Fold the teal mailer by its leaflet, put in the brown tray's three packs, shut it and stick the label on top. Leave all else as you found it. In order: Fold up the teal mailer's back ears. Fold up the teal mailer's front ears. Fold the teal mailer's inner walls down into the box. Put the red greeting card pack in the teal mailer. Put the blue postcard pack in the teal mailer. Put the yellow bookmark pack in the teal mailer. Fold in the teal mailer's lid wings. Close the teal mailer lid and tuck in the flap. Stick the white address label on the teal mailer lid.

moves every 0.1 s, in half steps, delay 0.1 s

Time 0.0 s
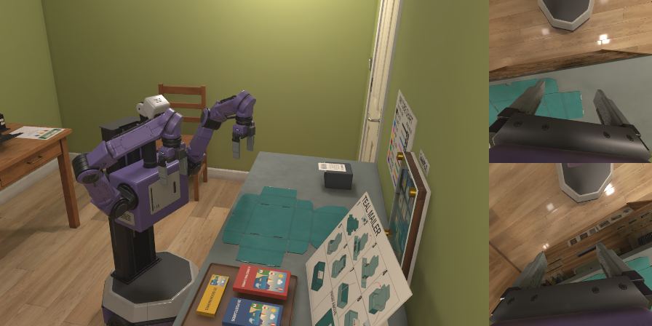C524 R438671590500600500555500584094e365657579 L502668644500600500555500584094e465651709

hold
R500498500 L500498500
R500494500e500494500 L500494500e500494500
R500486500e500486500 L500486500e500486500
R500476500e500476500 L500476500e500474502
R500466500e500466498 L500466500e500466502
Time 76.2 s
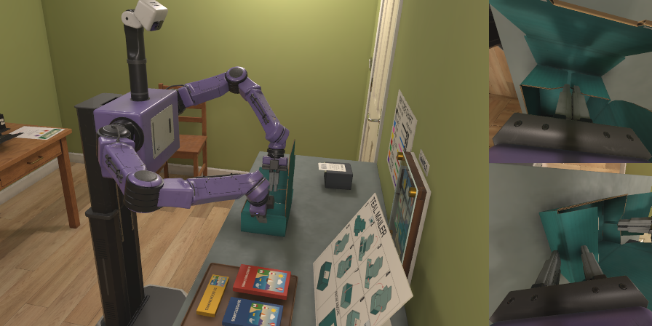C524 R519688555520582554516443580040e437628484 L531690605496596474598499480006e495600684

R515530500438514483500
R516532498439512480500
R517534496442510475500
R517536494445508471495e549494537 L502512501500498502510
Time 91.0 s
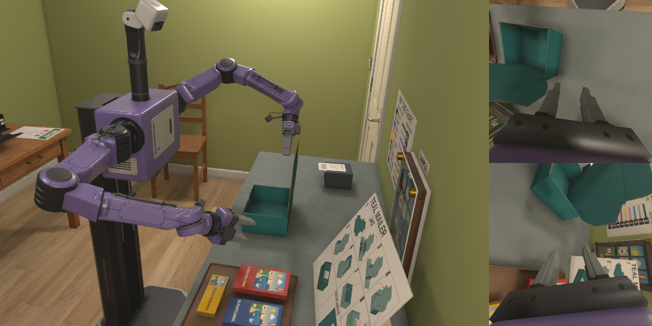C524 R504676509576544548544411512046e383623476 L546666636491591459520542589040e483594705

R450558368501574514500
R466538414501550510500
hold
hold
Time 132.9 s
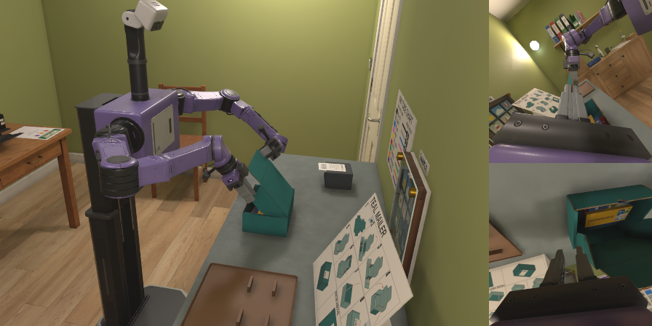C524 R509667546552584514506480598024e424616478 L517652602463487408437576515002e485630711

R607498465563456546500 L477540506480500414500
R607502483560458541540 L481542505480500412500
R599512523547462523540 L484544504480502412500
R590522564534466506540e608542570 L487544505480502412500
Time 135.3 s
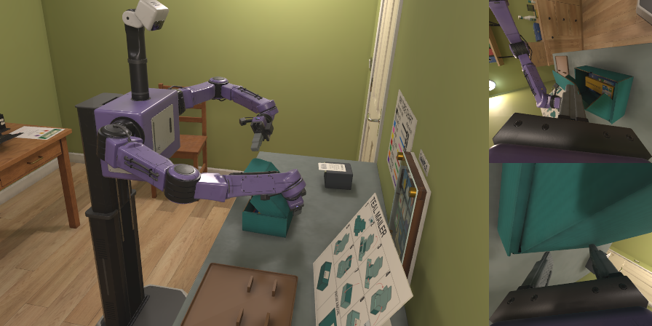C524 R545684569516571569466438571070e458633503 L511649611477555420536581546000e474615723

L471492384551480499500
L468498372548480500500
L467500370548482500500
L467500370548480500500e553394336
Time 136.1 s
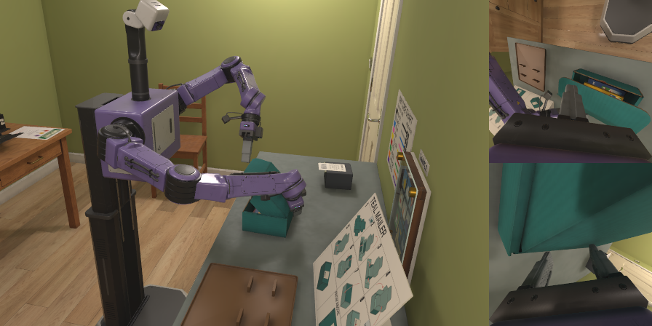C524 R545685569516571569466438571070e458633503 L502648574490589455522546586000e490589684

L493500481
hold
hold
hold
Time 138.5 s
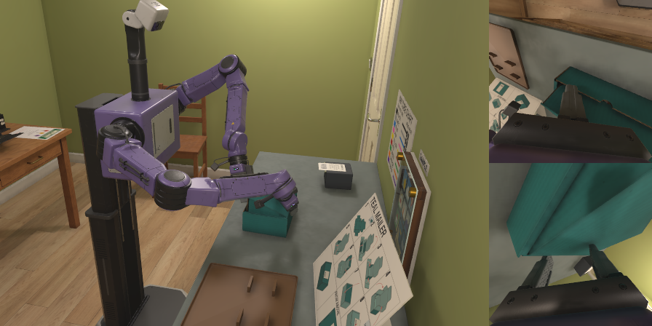C524 R539684568520570568442452566070e452635497 L503684569518586453526542587000e490584661

R496508499495484487500
R493512498489470474500e494516500 L500498502
R489514497486458462500e491522498 L483490515e495488514
R488516495485454458500 L469482533499500502530
R488518493488456460500 L482478558487504516500
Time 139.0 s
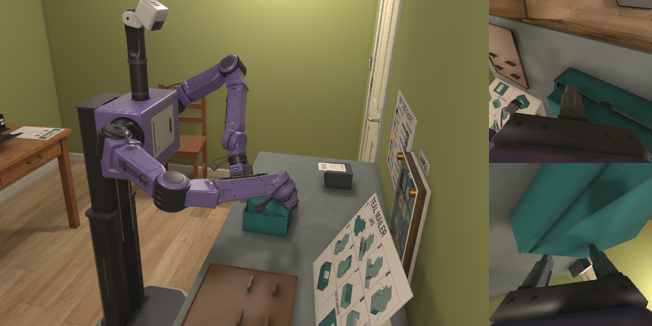C524 R539685568520570568430462560070e451636497 L502683570518586453526542587000e490584661

R490516492488458462500 L504476580473510532500e518564669
R490512494490468469500 L526478595462514545500e520642726
R495514497491480480500 L539480606454518553500
R500508500 L550482615451520558500
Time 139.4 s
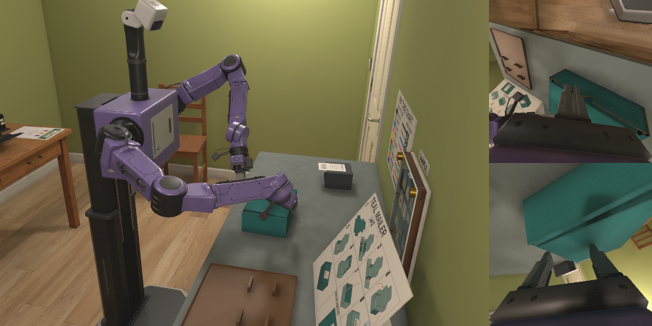C524 R537685566519570569412482543070e450639496 L500679580505582443523554581019e492590683

R501488496493500498500 L556482622447518559500
R501468489493510504465 L564478616445514553500
R499456480489526513500 L579478602449500542500
R495456472483542523500e493446481 L598478585455484526500
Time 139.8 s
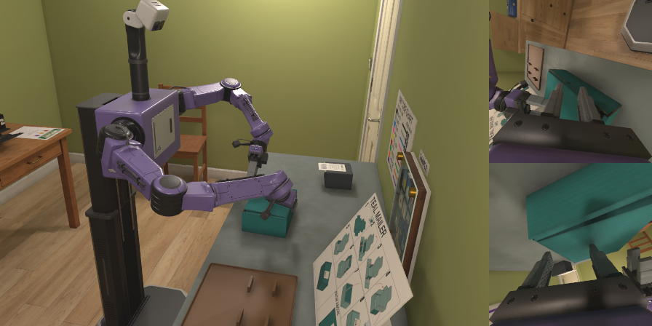C524 R537684566519571567410485541070e449637495 L509677599476561425508579561030e485619712

R490472468477558531500e494440483 L618484567466466511500
R488484460472570538500e497434488 L634488555474454502500
R487490458471576540500e506432499 L641492545479446497500
R486492454471580542500e512434507 L645494542480444495500
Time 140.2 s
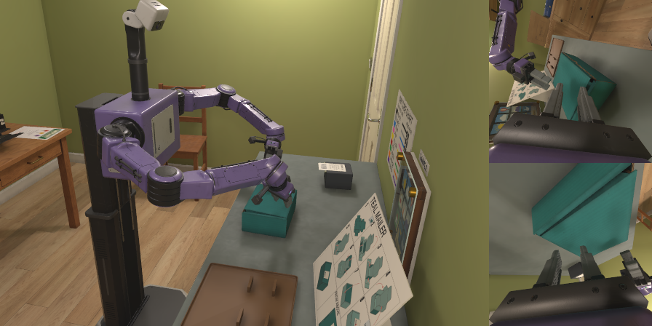C524 R535678561525581552428479566035e448628492 L526674611482541411493590543030e480626717

R486492454470580543500e519434518 L647494541482442492500
R486492454470580543500e528434530 L647494543482442492500
R486492454470580543500e532440537 L647494541482440494500
R486494454470580543500 L643496544482438494500
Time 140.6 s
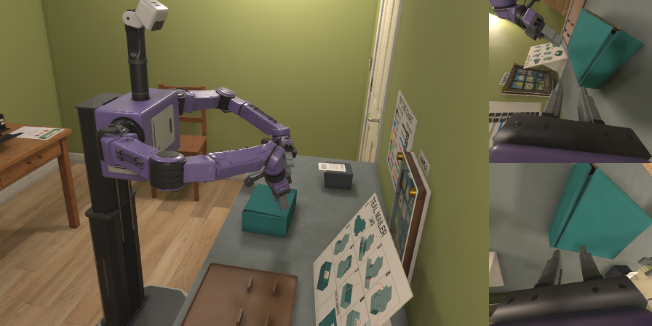C524 R533677553520595524476481595035e452615496 L552673619515530406484595528030e480631717

R486492454470580543500 L636498548486436495500
R488492462472572538500 L617504561493432496500
R492494475482548525500 L587512581502422501500
R495496489 L553520602512414505500
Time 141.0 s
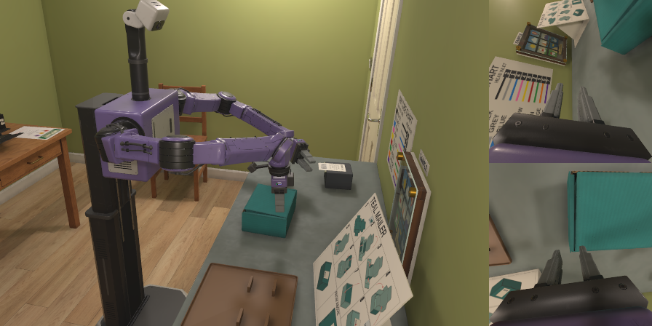C524 R531676546503600503521497598035e458607503 L574673627548523415479597514030e479635717

L524526620521406511500
L506530630528400514500
L497532635531398517500
L494530621527410516500
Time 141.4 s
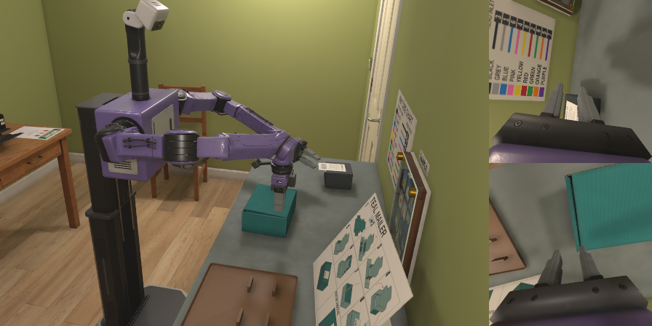C524 R530676545500600500527500596035e458607504 L579676643578532446468594511030e473633722

L494520584517438510500
hold
R500500500
hold
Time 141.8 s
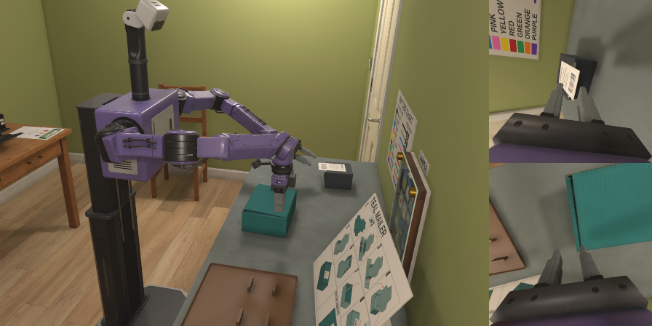C524 R531676545500600500527500596035e458607504 L578680659589542484458591507030e472632724

hold
R477504539e500502500
R451508576500502500500
R433512610
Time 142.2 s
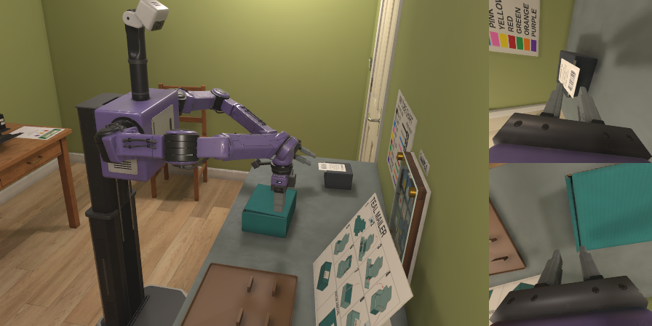C524 R530676546500600500527500596035e458607504 L578680659590542486458591506030e472632723

R427512620
R432518622e521490536
R439526619
R458536593
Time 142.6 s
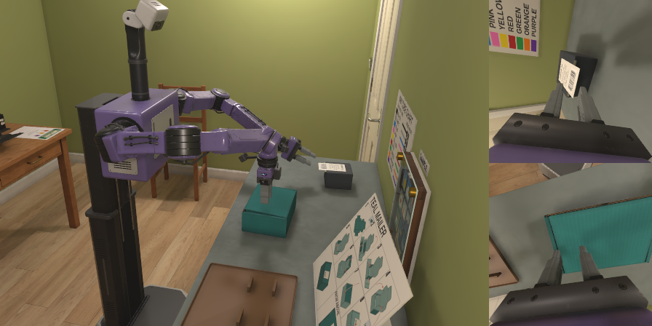C524 R519678565501600500527500596035e460604508 L578680659590542486458591506030e472632723

R473542563
R486544533
R493544514
R499530504
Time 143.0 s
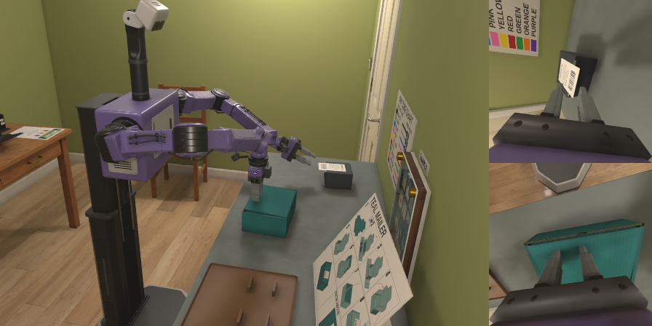C524 R513684577500600500528500596035e464605514 L578680659590542486458591506030e472632723

hold
hold
hold
R496494491502500500500e492502484 L464508478504516507470
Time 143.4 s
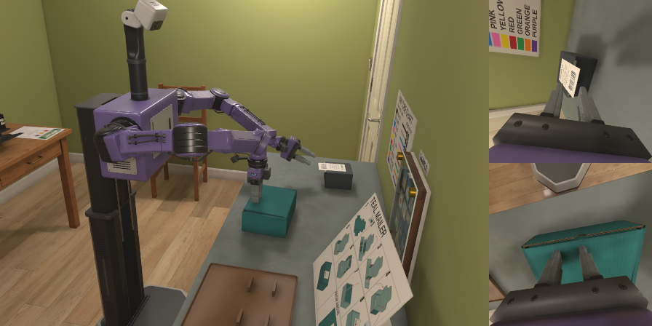C524 R513685578501600500528500596035e464605514 L577680659590542486459591507030e472632723

R492468477503498495466e477488465 L423512456507530511500
R483462451509496487500e450488426 L388514440510542514500
R473464424515496478500e424496395 L373510431512548515500
R464480406520494472500e400514375 L368510428512550515500
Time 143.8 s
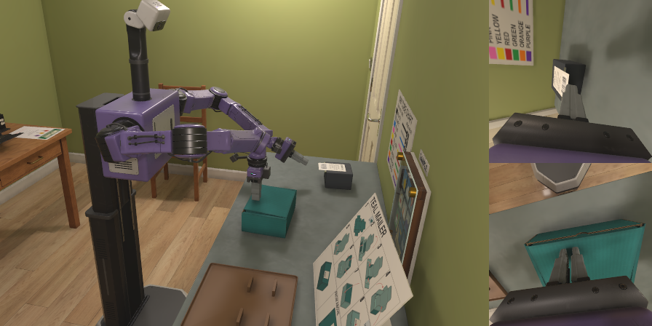C524 R513682575502600502527498596000e461604510 L569682654585547477456588514000e468630727

R462492398523494469500e381530373 L371516423513552517500
R464500400523494469500e367542381 L380528419511552518500
R468510407523494467500 L391538412511554518500
R478536431526492465500 L402546405511556520500
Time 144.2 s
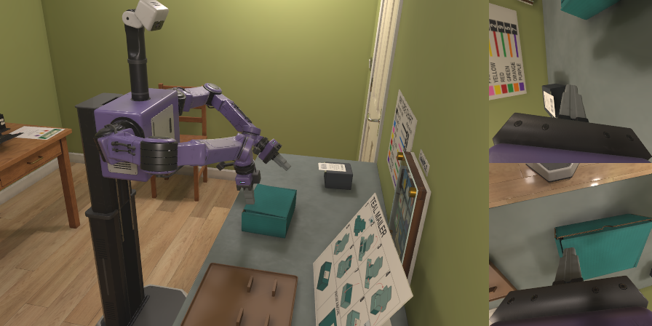C524 R507680559518597514522482596000e443608489 L548684642571556458455583533000e463628730

R491562457527492460500 L407554400513558519500
R501588479529492460500 L412558396513560519500
R509596494529492460500 L419558399513556519500
R510576506521494470500 L441544420508540515500
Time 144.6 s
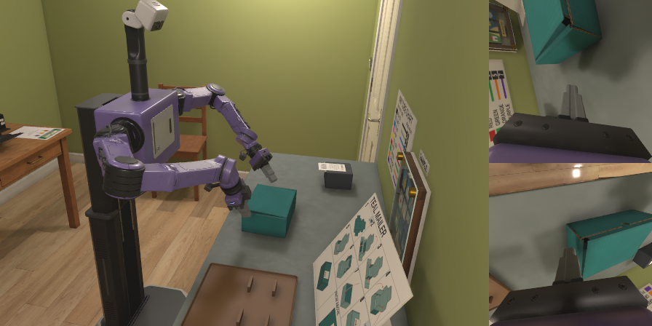C524 R504688550537588529512464592000e425618478 L532692626549566443460575553000e468628727

R508546516512496483500 L463526443
R506520523 L481512466501510504500
R506508525 L488508476
R504504517 L494504485
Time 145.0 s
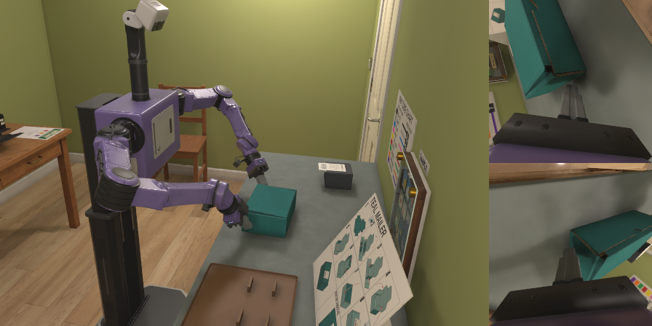C524 R506698551547579538504454589000e422624477 L525698615535571438466571562000e476628721

L498502490500500500500
R501502504 L499500494
hold
hold
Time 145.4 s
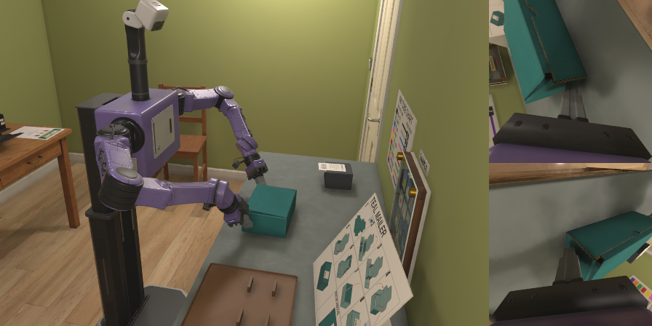C524 R506698553548579538504454589000e424624478 L524699613534571438466570562000e477629720

hold
R501502504
R503500505500500502500 L499498494
R507488502503500514500 L502486493
R511474501508500525500 L508472492
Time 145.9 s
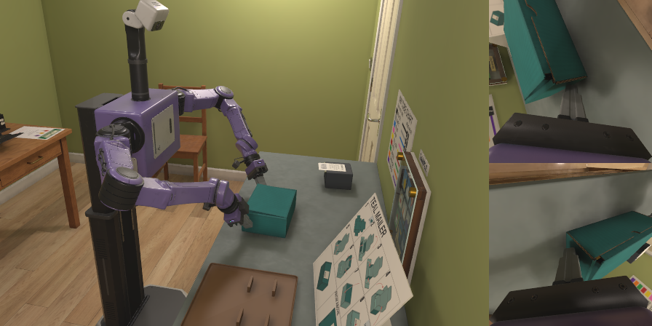C524 R506698553547580538505455589000e424624478 L524699613534571439466570562000e477629720

R516462500511500534500e529480509 L514458490
R517456502512498538500e534480514 L516454490e503488497
R519454501512498540500 L520452489e507484494
R521454501514498540500 L522454488
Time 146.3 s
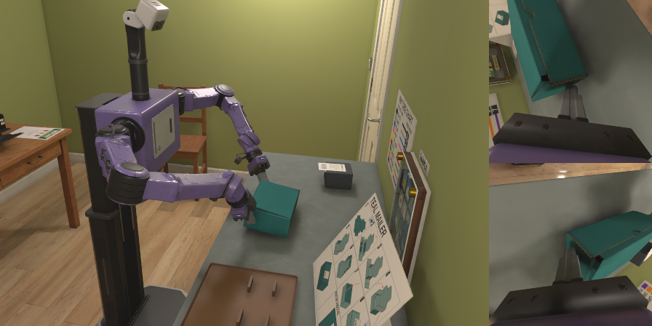C524 R509693552532585542514452587000e428621479 L526693612534571439466570562000e478627720

R525456500514500540500 L526454487
R529456499514500540500 L528456487
R531458498514500540500 L530458486
R532460498514500540500 L531462486
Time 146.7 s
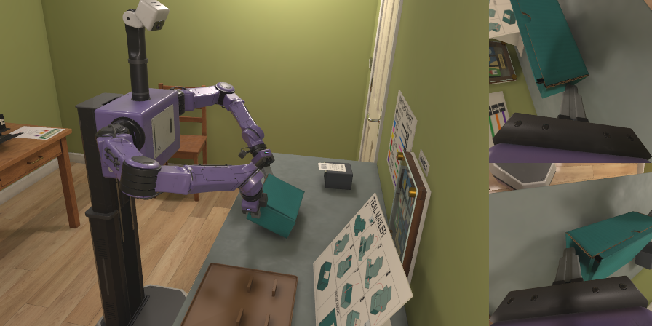C524 R512686551512587547525451584000e435618482 L530686611534571439465570562000e479624719

R534462497515500542500 L533464485
R536466497515500542500 L535464485
R538468497514500540500 L537466484
R536472497513500536500 L535470485
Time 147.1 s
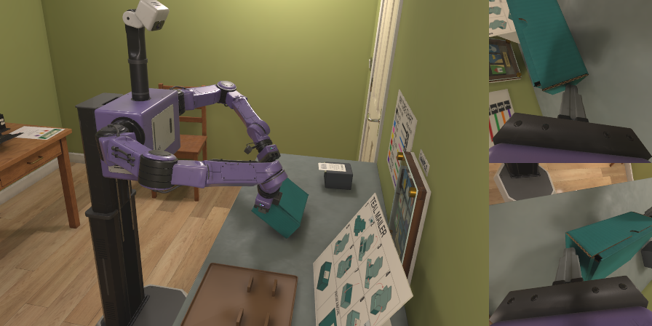C524 R518680550492584554537452580000e445616489 L536681609534571439465570563000e481621716

R527480499509500527500 L528478489
hold
R508496506
hold
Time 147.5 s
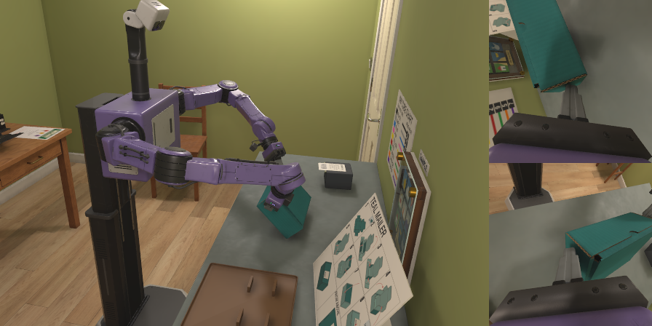C524 R522677549479579557543455578000e453617496 L540678608534571439465570562000e483620714

hold
hold
R484510510496500483500e470500470 L482508501
R469522514491500465500e443504446 L464520505
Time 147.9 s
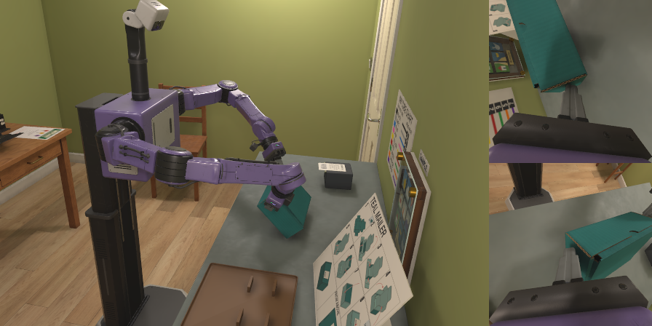C524 R522677549480579557544455578000e454617497 L540678608534571439466570562000e483620714

R455534518488500452500e421504431 L451530508
R453538518486500446500 L446536507
R455542518488498443500 L451540508
R459546519488498443500 L454546507
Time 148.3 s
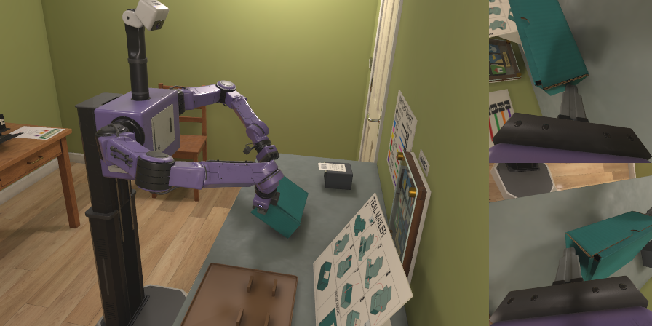C524 R516683550501586550532452582000e443617488 L533683610535571439466570562000e481621717

R461548518488498445500 L459550508e485526514
R465550517486498446500 L462552505
R471548516487498450500 L466552504
R477544514488498453500 L474548502
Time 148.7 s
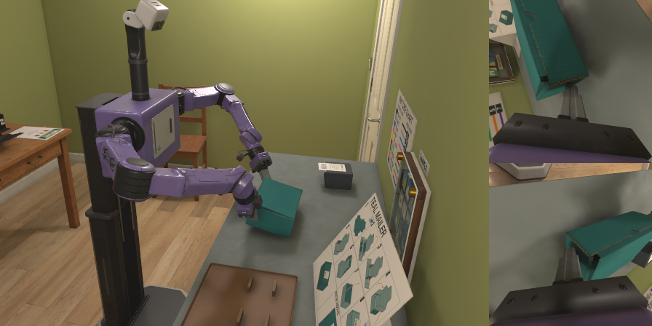C524 R510691552528586543516452586000e431619481 L527691612534571439466570562000e478625719

R481538513493498463500 L480542501
R484530510495498470500 L486532501
R484518494497498480500 L493518514
R484502479498500492535 L506502532498498499530
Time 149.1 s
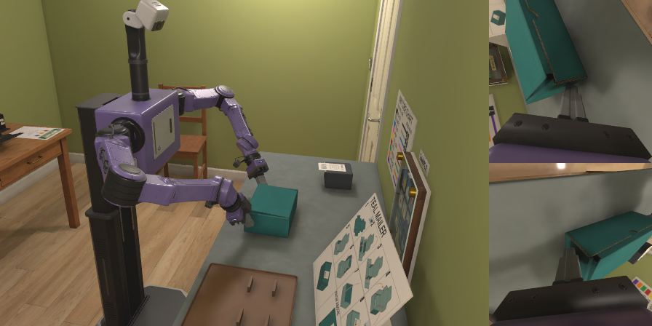C524 R507697553546580538506454589000e425622478 L524698613534571439466570562000e477628720

R485464475489504513500 L530482561497482495500
R490420486477506533500 L556462583493464487500
R496398509468508545500e565428527 L574448599488452485500
R502402532463508551500e602416553 L582444605487446483500
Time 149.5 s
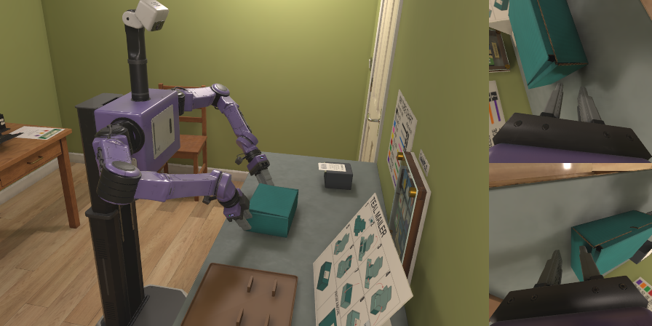C524 R505691550540586532511461592035e423619478 L529695622544568441462573556030e472627724

R514432563463510551500 L588444604487444481500
R529462590463510551500 L593448598487444481500
R536486611467510548500e660438653 L605460591487444483500
R540500618469508541500e640464661 L616470584487448483500
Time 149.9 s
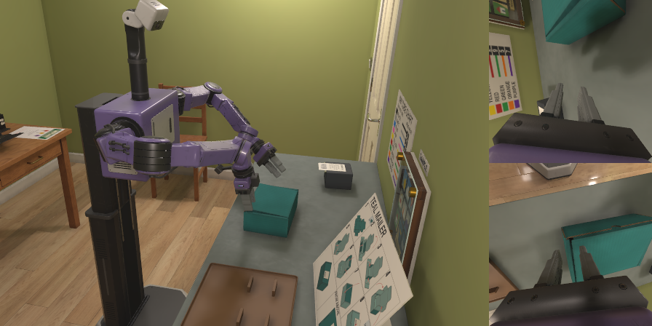C524 R508680560515598512523485596035e442606489 L544686639567558454455581538030e464626730

R533514605480504528500 L623478578489448482500
R523528583489502513500 L626480573489450482500
R512540548 L625482570489450482500
R503542522 L619482563490452484500e543526466
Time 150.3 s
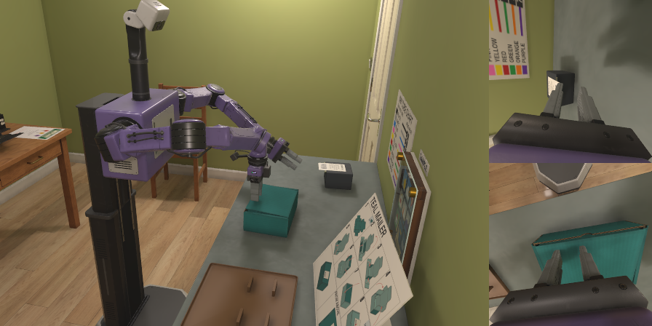C524 R513683576500600500527500596035e462602512 L564682652583549472455587519030e466628728

R501532506 L585488544493464487500e532522473
L548494525
hold
hold
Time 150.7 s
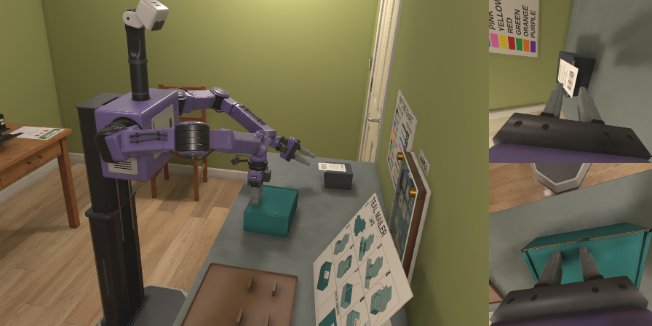C524 R513687578500600500527500596035e464604515 L577680659589543486458590507030e472631724

hold
hold
R503484497 L516520496499500496500
R511466493e495490495 L530538495498500490500
R521456478e491488490 L543540491
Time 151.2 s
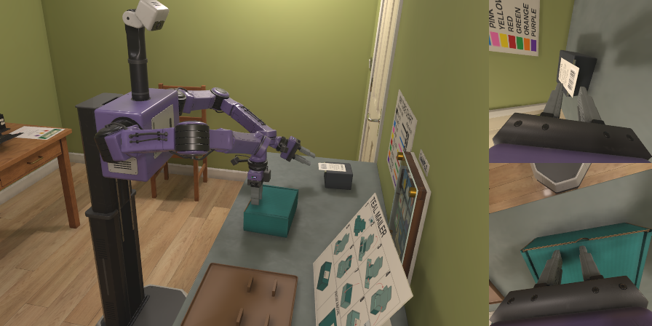C524 R513687578500600500527500596035e464604515 L578681659590542487459591507030e472631723

R529462460e489494482 L548526492
R534470440e488498478 L549510492499500496500
R539478426e484504471 L545502491
R540482420e484506471 L532500494
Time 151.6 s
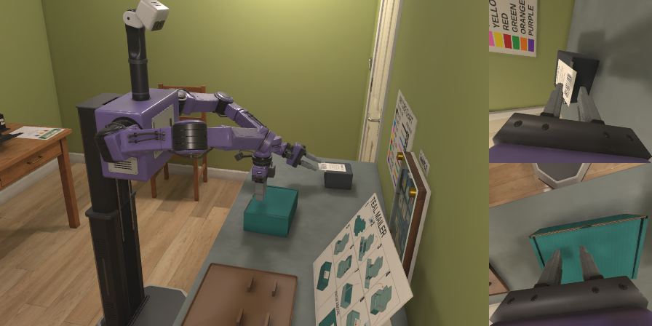C524 R517681573500600500527500596035e463603513 L585686658591538486462592506030e477635719

R541486417e487508474 L516496498500500500470
R541486417e488508476 L502488500
R541486417e488510478 L492480502
R541484417 L490482502
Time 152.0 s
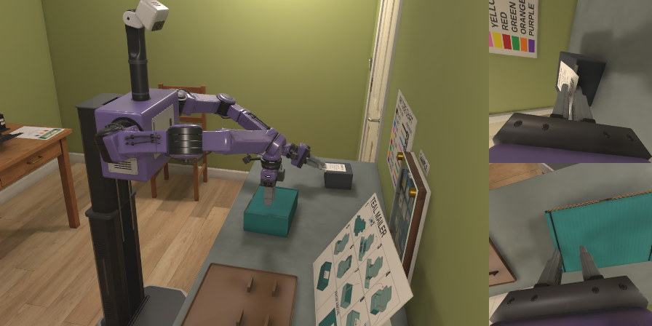C524 R524678560500600500527500596035e460604508 L589685657592538486463593506001e479636716

R538486420 L490484501
R527488442 L494470501501500506500
L496454501503500512500
L496438501504500516500
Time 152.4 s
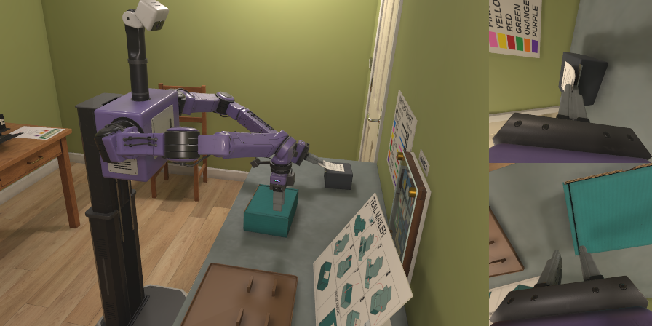C524 R530676547500600500527500596035e459605506 L588683657591538486462592506000e478634718

L491434496502502518500
L468440465503508520500
L444448434503516522500
L425460406505520521500
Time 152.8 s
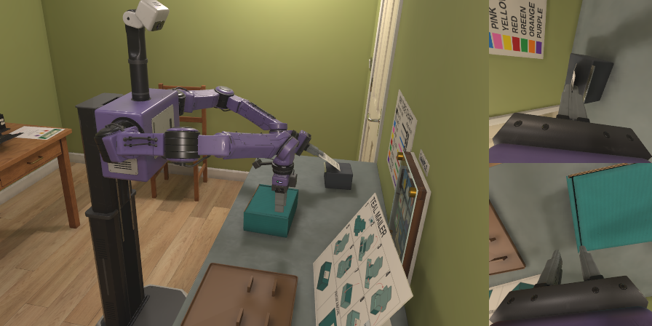C524 R531676546500600500527500596035e459605506 L585671655586548485453588508000e478626719

L418468395505520519500
L415476392504514516500
Re500500500 L414482390503508512500e526492473
L414488388
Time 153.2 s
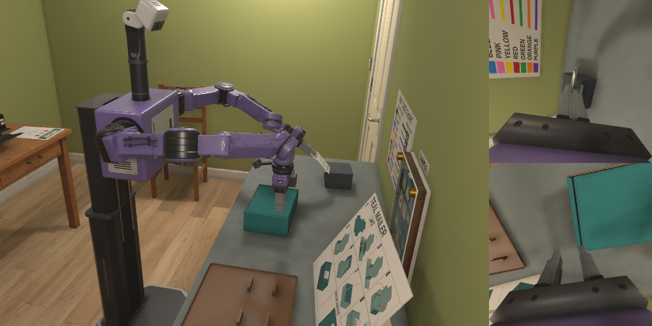C524 R531676545500600500527500596035e459605506 L574666641580556479446583515000e479622718

L414492388501502504500
L414494388501502504500
L414494388
L414494388
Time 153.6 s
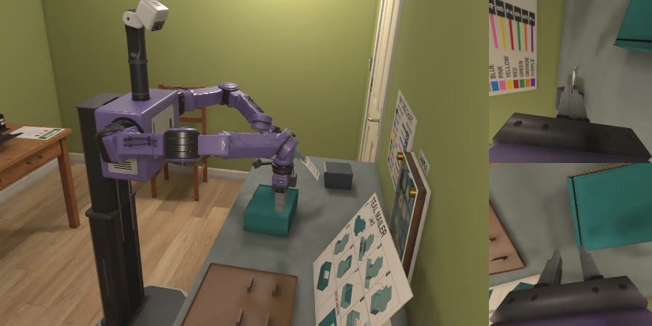C524 R531676545500600500527500596035e459605506 L560665622577559478443581517000e485621712

L414494388500500502500e549488415
L416494387e547490410
L416496387
L415496385
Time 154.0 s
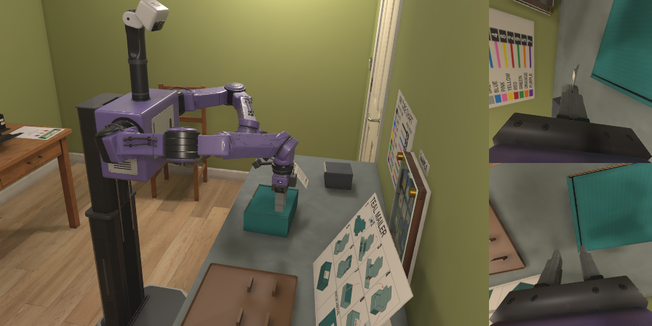C524 R531676545500600500527500596035e459605506 L546664604577560478442580517000e493619699

L417498385
L417496385
L421498392e517488378
L442498424
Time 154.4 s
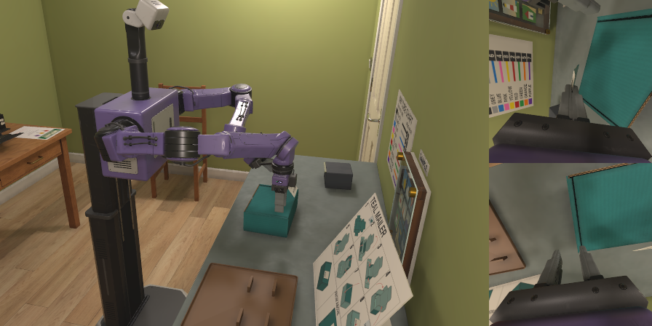C524 R531676545500600500527500596035e459605506 L533663585577560478442580517000e499616680

L469498458
L488500486
hold
hold
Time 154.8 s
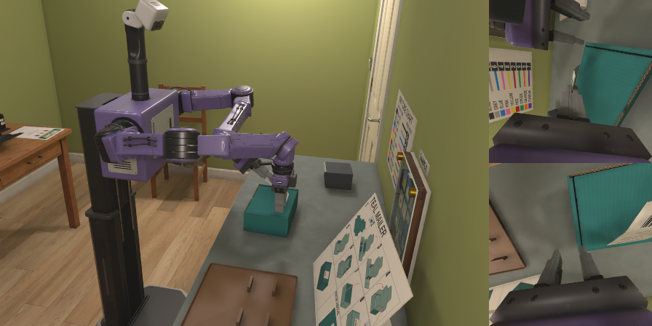C524 R531676545501600500527500596035e459605506 L525663575577560478442580517000e500615669

L500500500
L498512499500500498500
L496532499499500494500
R505504519 L488552501498502492500
